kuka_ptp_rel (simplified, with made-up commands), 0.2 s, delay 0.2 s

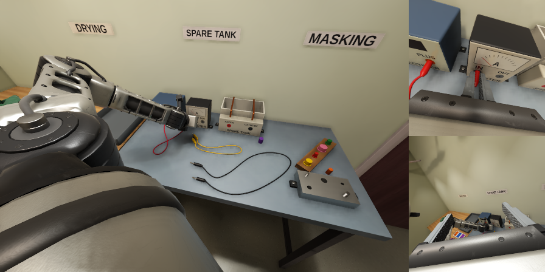R joints 94 17 -40 123 -110 60 49, 291 101 578, 27 96 -7, 95 -27 -14, 110. L joints 85 89 -124 103 8 -42 -74, 427 568 52, 63 47 -61, 59 -80 0, 11. Torso joints 438. Base. Head 50 42. Camera 94 64 498, 48 57 -67, 77 -64 0

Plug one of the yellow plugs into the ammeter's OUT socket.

L: PTP_REL {A1 0.13, A2 0.01, A3 0.15, A4 0.37, A5 0.43, A6 -0.77, A7 -0.12}
L: GRIP(25.6)
